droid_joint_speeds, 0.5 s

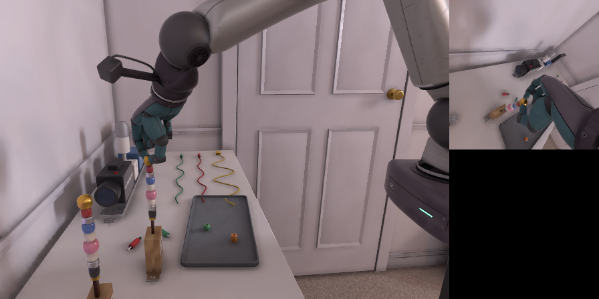R joints -7 35 10 81 -48 57 90, 646 42 219, 0 1 -100, 63 -78 -1, 6, tips 17 32 106, 18 61 108, 6 45 62, -10 43 56, -22 41 51. Torso joints 627. Base. Camera 506 572 401, 1 -96 -28, -100 -1 0

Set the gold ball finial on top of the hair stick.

[-0.12, 0.60, -0.19, -1.08, 0.54, 1.31, 1.05, 1.00, 0.000, 0.000, 0.000, 0.000, 0.000, 0.000, 0.000, 0.000, 0.000, 0.000, 0.000, 0.000, 0.000, 0.000, 0.000, -0.001, 0.000, 0.000, 0.000]
